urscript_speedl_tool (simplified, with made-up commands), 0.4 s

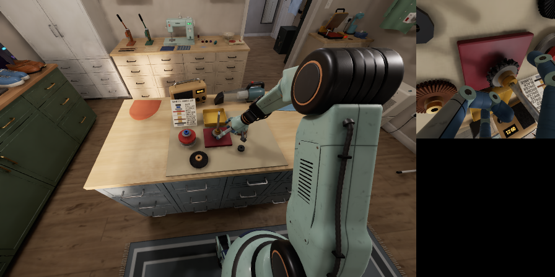R 113 587 512, -42 88 20, -80 -47 37, 102, tips 0 27 99, 65 37 147, -65 37 147. Base. Head -6 51. Camera 667, 0 78 63, 100 0 0

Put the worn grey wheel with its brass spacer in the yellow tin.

speedl(in_tool([0.007, 0.040, 0.042, 0.00, 0.00, 0.00]), a=5)
rq_move(73)
set_thumb([0.000, 0.000, 0.000])
set_index([0.000, 0.000, 0.000])
set_middle([0.000, 0.000, 0.000])
set_base([0.000, 0.000, 0.000])
set_head([0.00, 0.00])
